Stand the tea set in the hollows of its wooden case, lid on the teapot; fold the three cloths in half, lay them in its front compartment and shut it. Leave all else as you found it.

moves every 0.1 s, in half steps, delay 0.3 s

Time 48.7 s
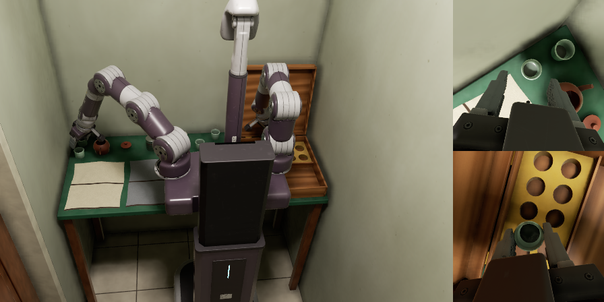C541 R570810633534591524555501417044e554700582 L351816612462589525556501583063e407708572

R598510524502516498500
R592520523502516500500
R570536518
R549548511500504498500
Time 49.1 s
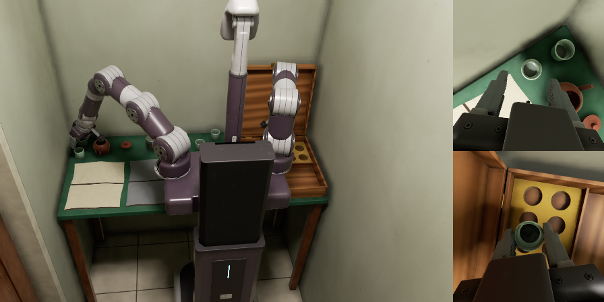C541 R587811638537591520547501412044e563702588 L351816612462589525556501583063e407708572

R527544506
R516530502
hold
R502502498
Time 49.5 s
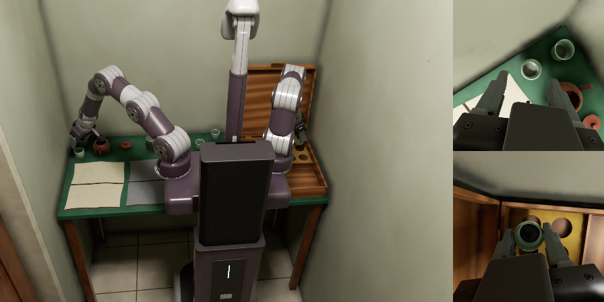C541 R604818642538591517539501408044e572709594 L351816612462589525556501583063e407708572

hold
hold
hold
hold
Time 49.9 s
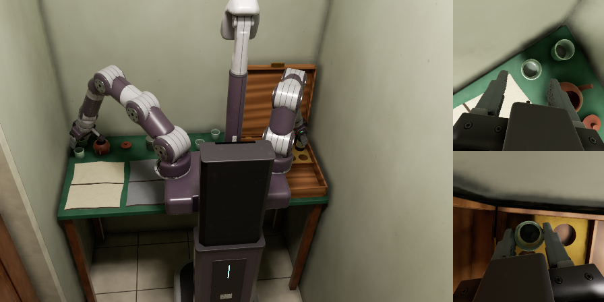C541 R606822643539591517539501408044e573713595 L351816612462589525556501583063e407708572

R502502498
R502506500
R500510500
R500510500
R500510500
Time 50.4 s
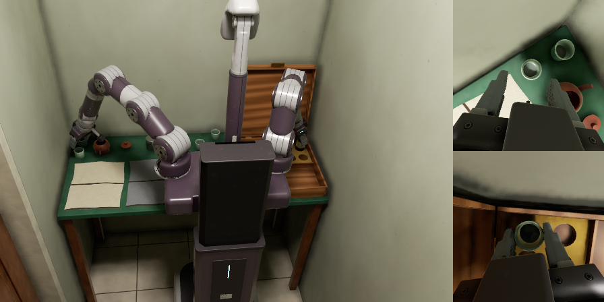C541 R606823643539591517539501408044e573713595 L351816612462589525556501583063e407708572

R500510498
R500510498
R502510498
R502510498
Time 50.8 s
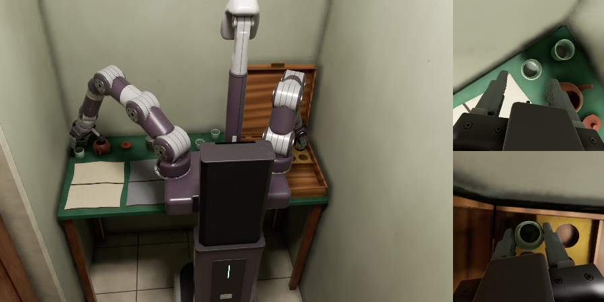C541 R606825643539591517539501408044e573715596 L351816612462589525556501583063e407708572

R502510498
R500510498
R500510498
R500508498
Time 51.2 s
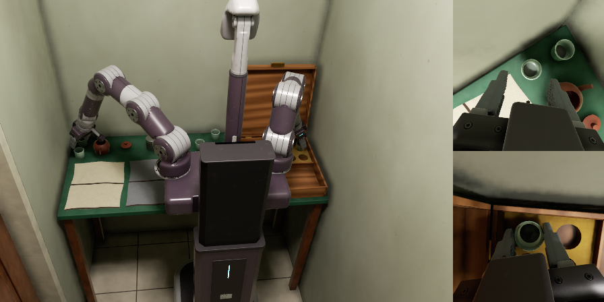C541 R606827643539591517539501408044e573717597 L351816612462589525556501583063e407708572

R502508498
R502508498
hold
R500498498
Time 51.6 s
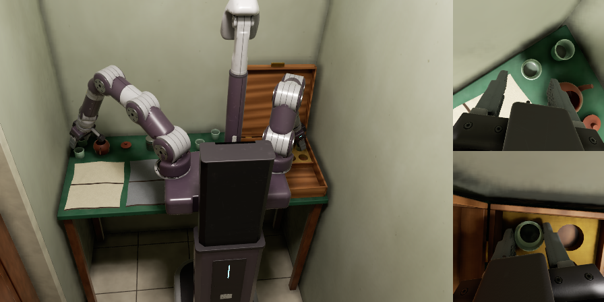C541 R606830643539591517539501408044e573719597 L351816612462589525556501583063e407708572

hold
hold
hold
hold
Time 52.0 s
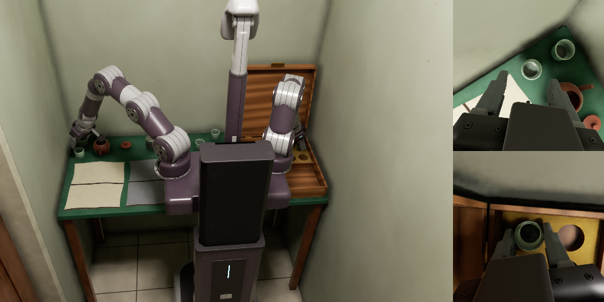C541 R606830643539591517539501408044e573720597 L351816612462589525556501583063e407708572

hold
R500500498500500500508
hold
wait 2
R502494498
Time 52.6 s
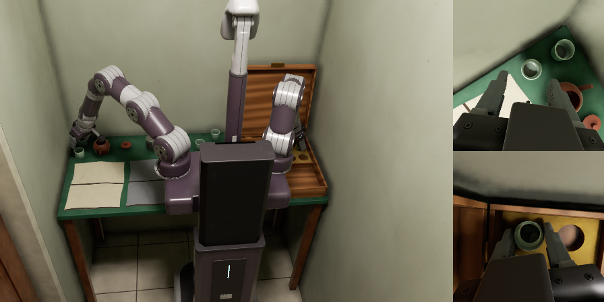C541 R606830643539591517539501408046e573720597 L351816612462589525556501583063e407708572

R500484498
R500468498
R498448498
R484436496500496500500
R459436492500490500500
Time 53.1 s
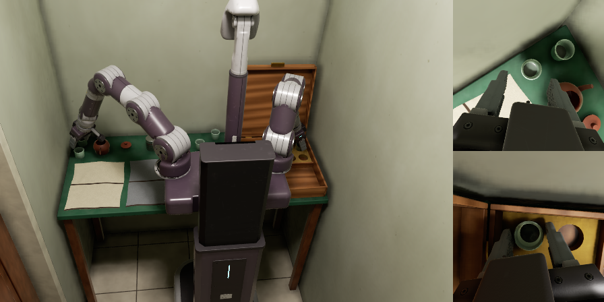C541 R606829643539591517539501408052e573719597 L351816612462589525556501583063e407708572

R435450487500484502503
R418472482500478502500
R408488479500476500500
R404496479498474500500
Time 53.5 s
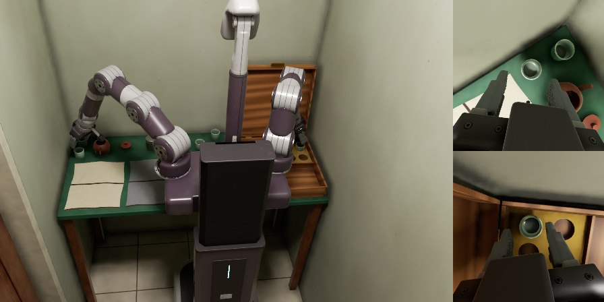C541 R602817642538590519542501409052e570709593 L351816612462589525556501583063e407708572

R404496481498474502500
R404496481500474502500
R404496479500474502503
R404496481500474502500
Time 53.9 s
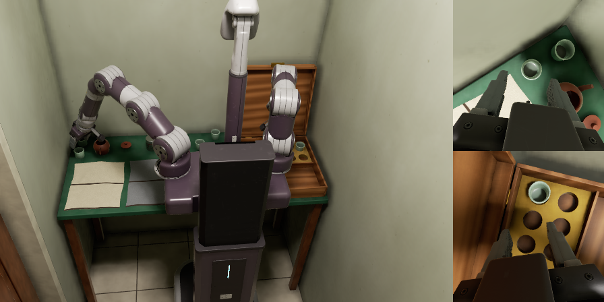C541 R583813639535590525556501417055e560704586 L351816612462589525556501583063e407708572

R403496482498474502500e459490488
R403498486498474502500e457492492
R402500492500472502500e458498494
R401502498500468502500e458502498
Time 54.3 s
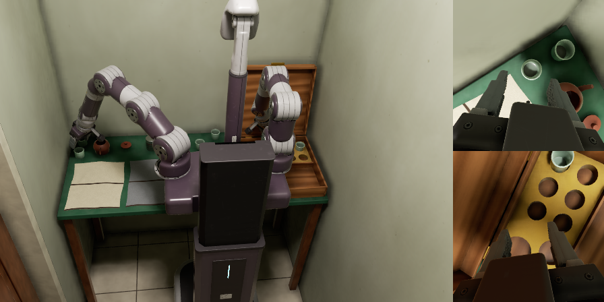C541 R565812635531590530569500428058e552702580 L351816612462589525556501583063e407708572

R402504505500466502500
R402506509500466502500
R401508512500466502503
R404508519500466502500
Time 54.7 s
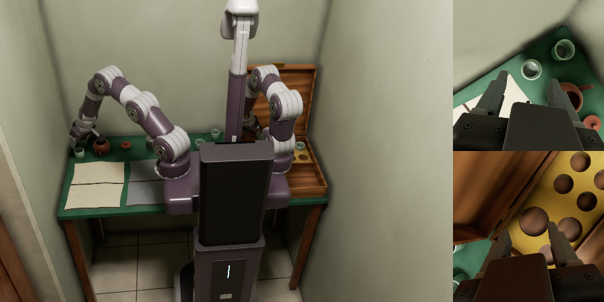C541 R542812634524590536583500445058e543701579 L351816612462589525556501583063e407708572

R411510528500466502500
R420514541500468502500
R431518557500472502500
R447522573500476502500
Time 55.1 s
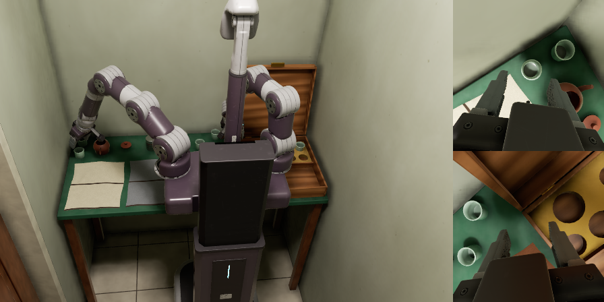C541 R522813637515591540594500466061e534704581 L351816612462589525556501583063e407708572

R459522579502480502500
R469522574501484504500
R478516559502486502500
R486510540502490502500
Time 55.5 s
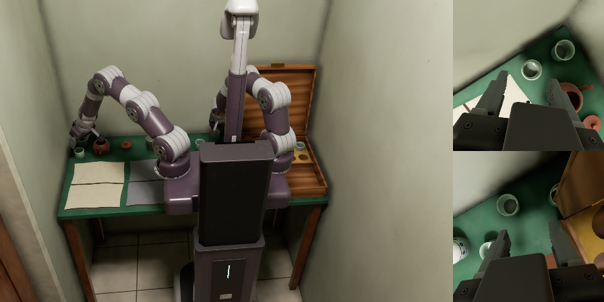C541 R507817648506591541599500485061e527709590 L351816612462589525556501583063e407708572

R493504523
hold
R500498502
hold
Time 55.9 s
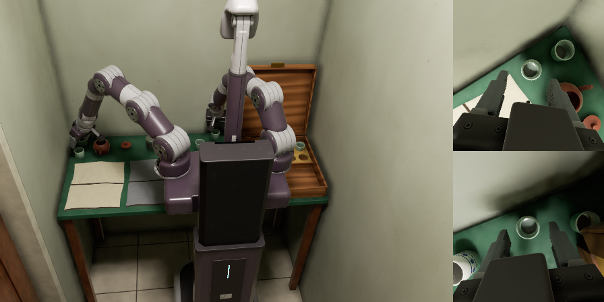C541 R502821661501591542600501495061e524715598 L351816612462589525556501583063e407708572

hold
R502504498
R502512498
R502522498502498500500
R500530498
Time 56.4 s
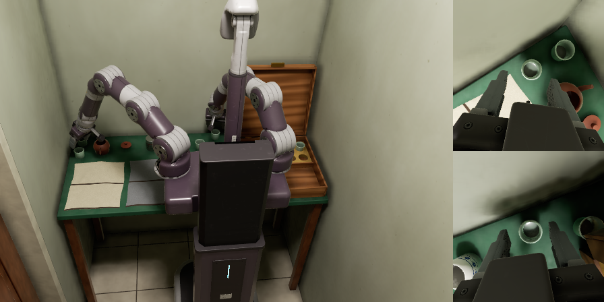C541 R502821662501591542600501495061e524716599 L351816612462589525556501583063e407708572

R500536498
R502536498
R502526498
R502514498
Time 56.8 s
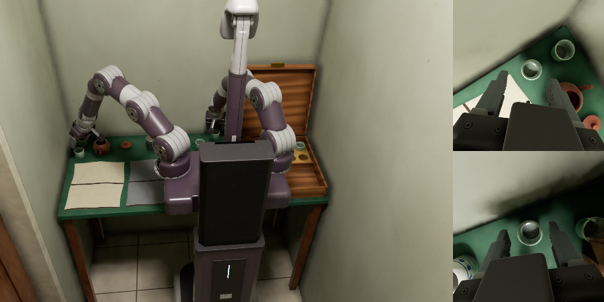C541 R502825662501590543600501496061e524720600 L351816612462589525556501583063e407708572

hold
R503502496
hold
hold
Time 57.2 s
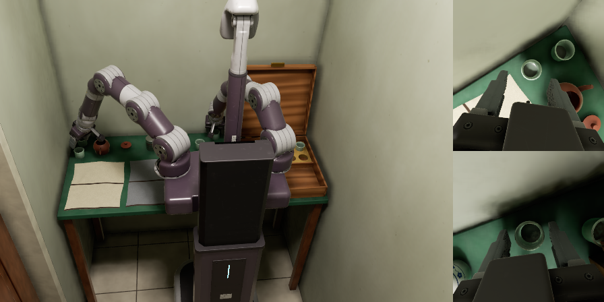C541 R501832662500590543600501496061e524726600 L351816612462589525556501583063e407708572

hold
R502498498500500500497
hold
R502498498500500500497
hold
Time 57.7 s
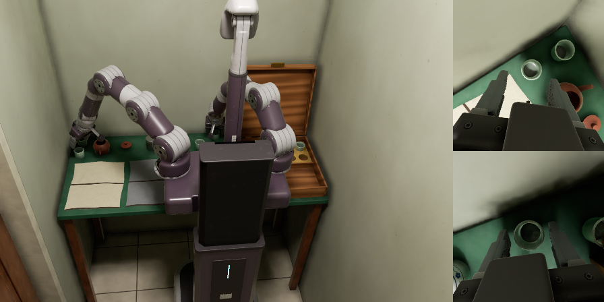C541 R501832662500590543600501496061e524726600 L351816612462589525556501583063e407708572

R502498498500500500497
hold
R502498498500500500497
hold
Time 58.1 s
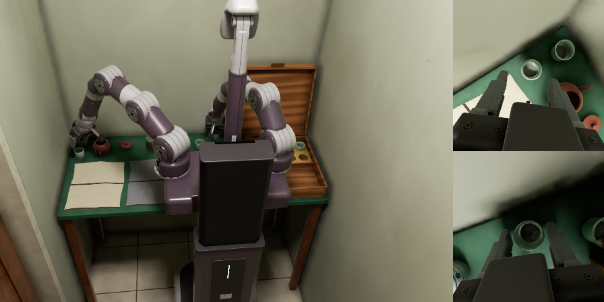C541 R501832662501590543600501496055e524726600 L351816612462589525556501583063e407708572

R502498498502500500497
hold
R500498498500500500497
hold
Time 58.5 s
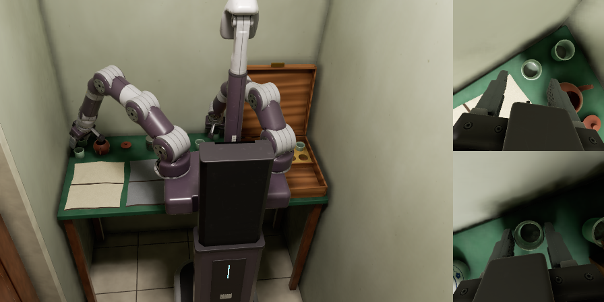C541 R501832662501590543600501496049e524726600 L351816612462589525556501583063e407708572

R502498498500500500497
hold
hold
hold
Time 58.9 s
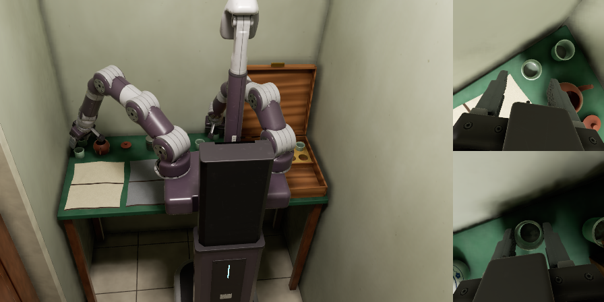C541 R501832662501590543600501496044e523726600 L351816612462589525556501583063e407708572

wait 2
R503488496
R503476492
R502458484
R505440477
R511428467e510428473
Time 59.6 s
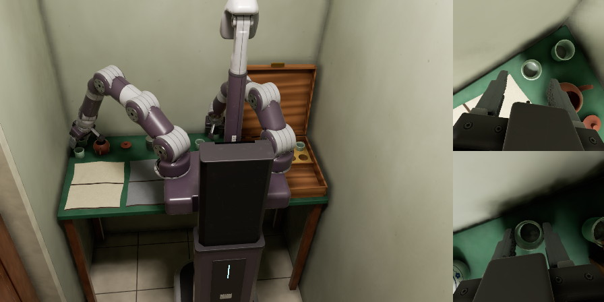C541 R502832662501590543600501496044e524725600 L351816612462589525556501583063e407708572

R519426454500504500500e513424467 Le502502502
R531442438498512500500
R543464425498522500500
R552480420498528500500
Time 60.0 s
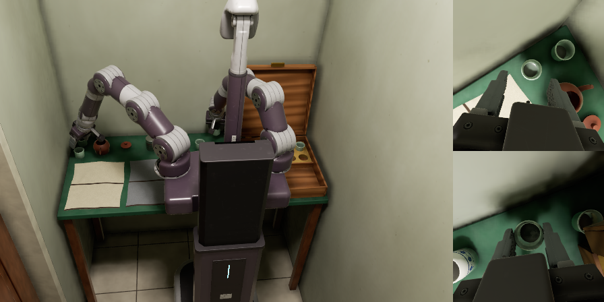C541 R502820658501590544600501496044e525715595 L351816612462589525556501583063e407708572

R559486421498530498500
R572490431498530498500
R582494445498532500500
R590498460498532500500
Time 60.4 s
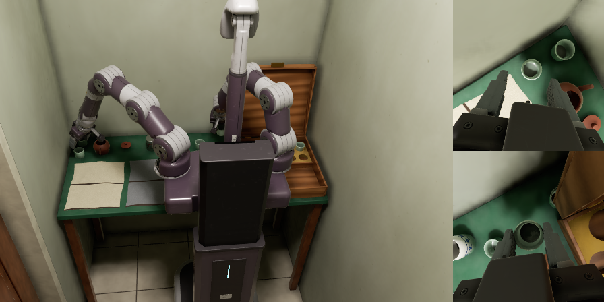C541 R510812644506590543599501483044e530704585 L351816612462589525556501583063e407708572

R595498473500532498500
R600500482500532498500
R601500488500532498500
R602500492500532500500e535492509 Le502500500
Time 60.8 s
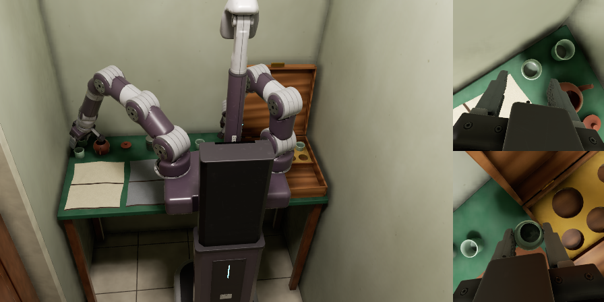C541 R525810632515591540593501462044e537700577 L351816612462589525556501583063e407708572

R602500492500530500500e534490515 Le502502500
R602500492500530498500e534492517 Le500504500
R600500492500532498500e535496511
R600500492500532498500e537500509
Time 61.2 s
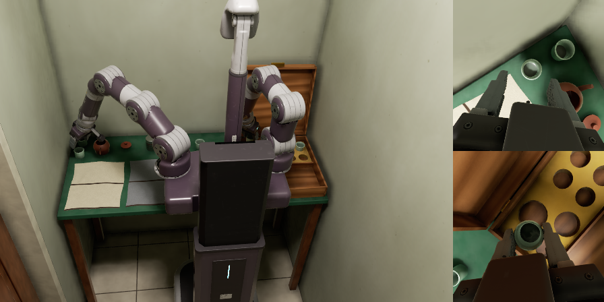C541 R546811630523591535582501443044e545699576 L351816612462589525556501583063e407708572

R600500492500532498500e539502508
R600500492500532498500e541502510
R600500492500532498500e541502512
R600500492500530498500e543504512
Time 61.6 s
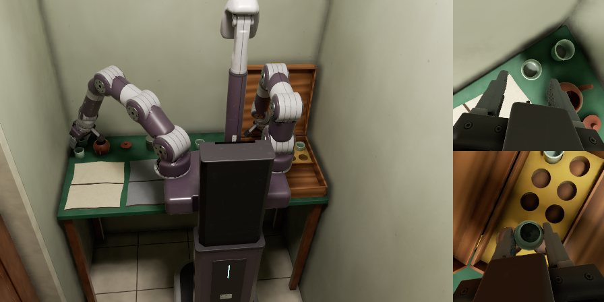C541 R566811628530591529568501426044e553698578 L351816612462589525556501583063e407708572

R600502492500530498500e544508514
R596510493500528498500e546518519
R590524494500526498500e546526520
R571540498502516498500e539540522
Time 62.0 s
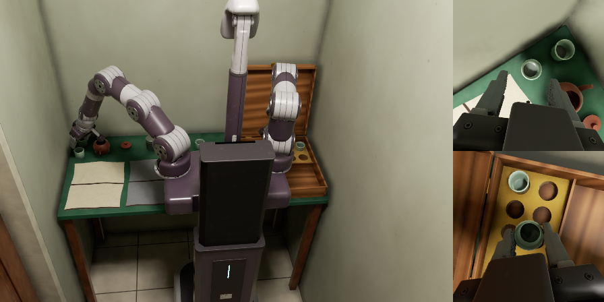C541 R586811627536591522550501413044e562699581 L351816612462589525556501583063e407708572

R550548501e529546520
R530540500500502500500e518540513
R518526501
R510512499
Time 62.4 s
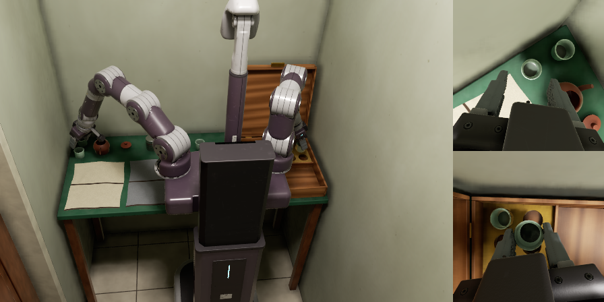C541 R602815626540591516535501406044e571704585 L351816612462589525556501583063e407708572

hold
hold
hold
hold
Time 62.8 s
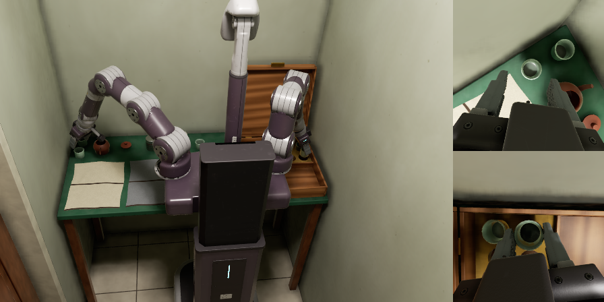C541 R608823627540591515534501406044e574710587 L351816612462589525556501583063e407708572

hold
R500500498
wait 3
R500502498
R500506498
R500508498
R500510498
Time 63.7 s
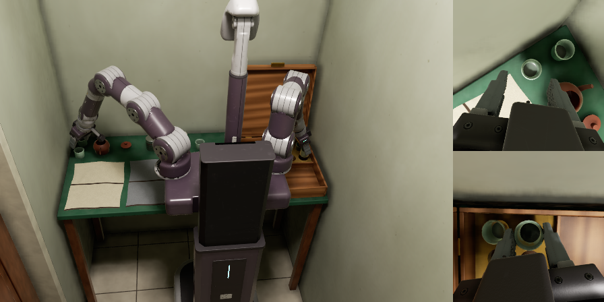C541 R608823627540590515534501406044e574710587 L351816612462589525556501583063e407708572

R500510498
R501510496
R500510498
R502510498
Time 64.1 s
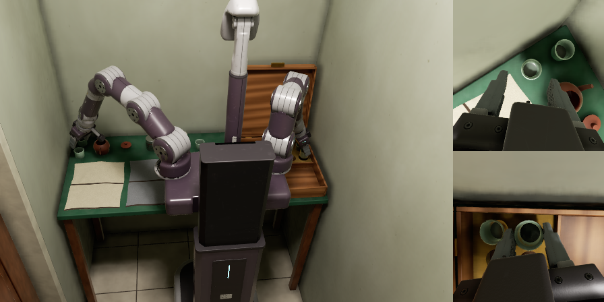C541 R608825627540590515534501406044e574712587 L351816612462589525556501583063e407708572

R500510498
R500510498
R500510498
R502510498
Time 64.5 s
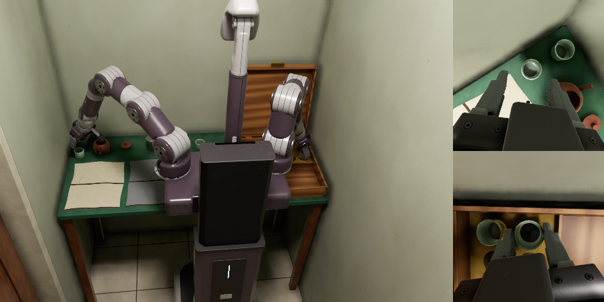C541 R608827626540590515534501406044e574714587 L351816612462589525556501583063e407708572

R502508498
R500510498
R500508498
R502498498
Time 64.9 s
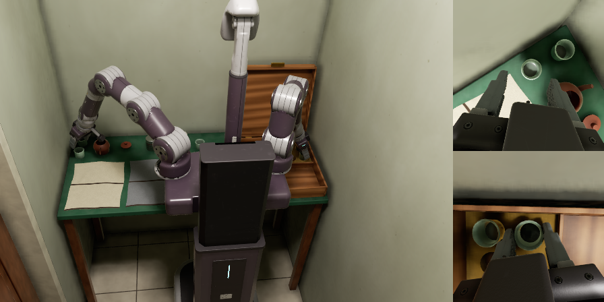C541 R608829626540590515534501406044e574716588 L351816612462589525556501583063e407708572

hold
R502498500
R500500498
hold
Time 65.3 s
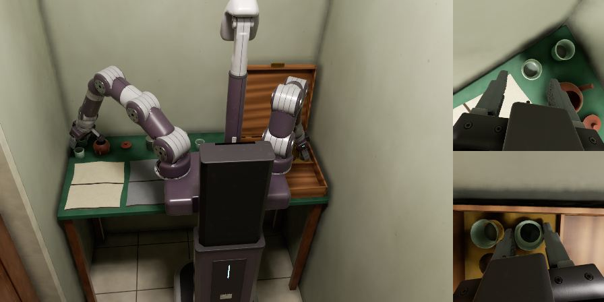C541 R608830626540590515534501406044e574717588 L351816612462589525556501583063e407708572

hold
R500498498500500500507
hold
hold
hold
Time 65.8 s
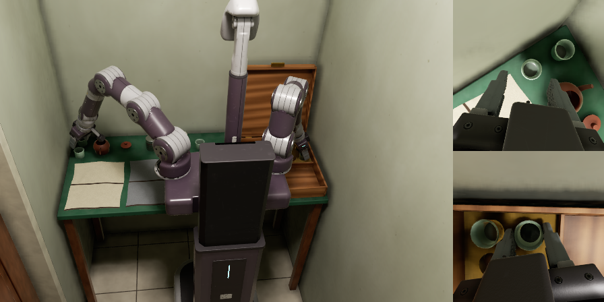C541 R608830626540590515534501406044e574717588 L351816612462589525556501583063e407708572

hold
R502492498
R500480498
R498458498
R494440499
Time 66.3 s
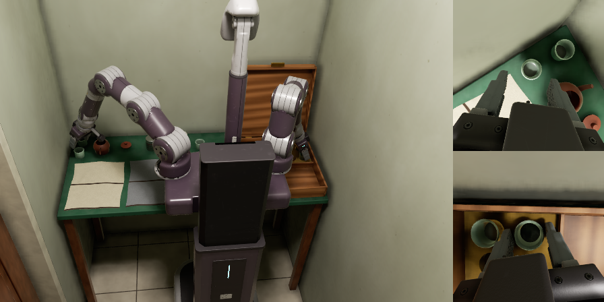C541 R608830626540590515534501406051e574717588 L351816612462589525556501583063e407708572

R476436501500494500500
R451442501500488500500
R427462502500482500500
R413484502500478500503
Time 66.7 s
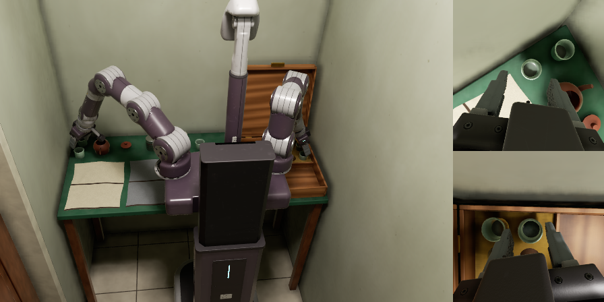C541 R607821626540590516534501406051e573710586 L351816612462589525556501583063e407708572

R407496503500476500500
R407498501498476502500
R407500501498476502500
R407498503500476502500e458494496
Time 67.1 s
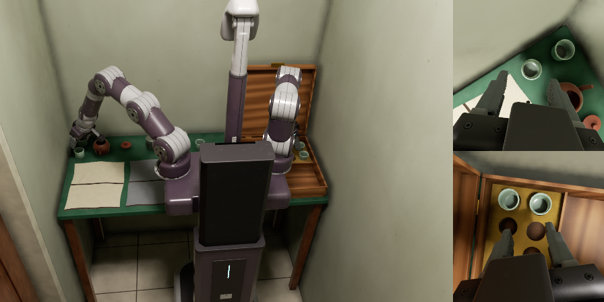C541 R591814627538590521547501412054e565702581 L351816612462589525556501583063e407708572

R405498503500476502500e456494496
R405498503500476502500e456496498
R405500501500476502503e456498498
R405498501500476502500e456498498
